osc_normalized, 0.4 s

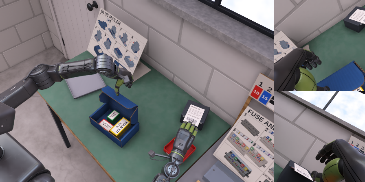R 651 -366 979, 87 16 -46, 45 8 89, 29, tips 15 25 124, 21 69 125, 4 69 125, -13 69 122, -27 71 109. L 584 -52 1096, -13 -1 -99, -99 5 13, 59, tips 15 -10 125, 21 -84 125, 4 -84 126, -12 -84 122, -27 -87 109. Base. Camera 18 -572 2012, 50 39 -77, 61 -79 0

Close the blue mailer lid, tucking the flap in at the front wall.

[0.002, -0.001, -0.002, 0.000, 0.000, 0.000, 0.40, 0.000, 0.000, 0.000, 0.000, 0.000, 0.000, 0.000, 0.000, 0.000, 0.000, 0.000, 0.000, 0.000, 0.000, 0.000, -0.027, -0.005, -0.068, 0.000, 0.045, 0.008, -0.16, 0.003, -0.034, 0.000, 0.000, 0.013, 0.000, 0.000, 0.013, 0.000, 0.001, 0.006, -0.001, 0.000, 0.000, 0.000, 0.000, 0.000, 0.000]
